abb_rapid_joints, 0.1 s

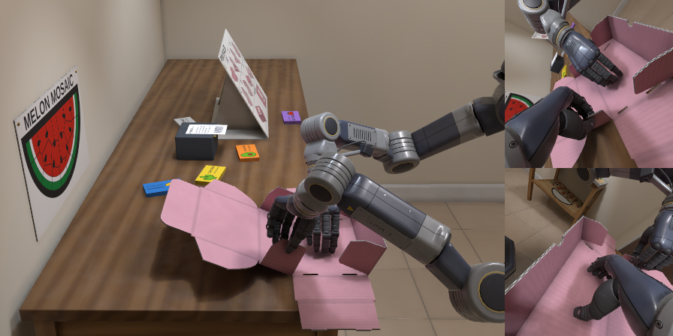R joints 15 61 -48 69 74 -89 -52, 531 -15 797, 1 1 -100, -1 100 1, 76, tips 15 1 124, 21 92 125, 4 92 125, -12 92 122, -28 94 108. L joints 23 67 -43 65 71 -86 -67, 620 110 852, 31 2 -95, -5 100 0, 0, tips 14 -41 122, 21 -55 124, 4 -56 124, -13 -56 122, -28 -55 109. Torso joints 416. Base. Camera 680 1062 1464, 1 -91 -42, -100 -1 -1
T_ROB_R: MoveAbsJ [15.1,60.7,-47.7,69.2,74.5,-89.1,-51.8], vmax, fine, tool0;
T_ROB_R: g_MoveTo 75.9;
T_ROB_R: Set_thumb [15.1,1.4,124.4];
T_ROB_R: Set_index [21.1,92.2,125.2];
T_ROB_R: Set_middle [4.4,92.4,125.1];
T_ROB_R: Set_ring [-12.4,92.4,121.9];
T_ROB_R: Set_little [-27.6,93.6,107.6];
T_ROB_L: MoveAbsJ [22.7,67.1,-42.6,65.1,71.3,-85.6,-66.6], vmax, fine, tool0;
T_ROB_L: g_MoveTo 0.0;
T_ROB_L: Set_thumb [14.3,-41.3,122.4];
T_ROB_L: Set_index [20.9,-54.7,124.0];
T_ROB_L: Set_middle [4.4,-55.7,124.2];
T_ROB_L: Set_ring [-12.9,-56.2,121.7];
T_ROB_L: Set_little [-27.9,-55.1,109.5];
Set_torso [415.5];
Set_base [0.0,0.0,0.0];

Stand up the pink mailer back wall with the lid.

T_ROB_R: MoveAbsJ [14.9,59.5,-48.3,68.0,73.9,-88.4,-52.8], vmax, fine, tool0;
T_ROB_R: g_MoveTo 75.8;
T_ROB_R: Set_thumb [15.1,6.4,125.3];
T_ROB_R: Set_index [21.1,92.0,125.2];
T_ROB_R: Set_middle [3.0,101.3,127.1];
T_ROB_R: Set_ring [-12.3,92.3,121.9];
T_ROB_R: Set_little [-27.6,94.6,107.1];
T_ROB_L: MoveAbsJ [26.9,63.2,-44.8,76.0,69.1,-83.7,-64.3], vmax, fine, tool0;
T_ROB_L: Set_thumb [18.2,-56.3,116.4];
T_ROB_L: Set_index [20.3,-49.6,121.8];
T_ROB_L: Set_middle [4.1,-52.4,122.5];
T_ROB_L: Set_ring [-12.3,-53.2,121.2];
T_ROB_L: Set_little [-27.9,-54.4,109.5];
Set_torso [413.2];
Set_base [-0.1,-0.1,0.0];
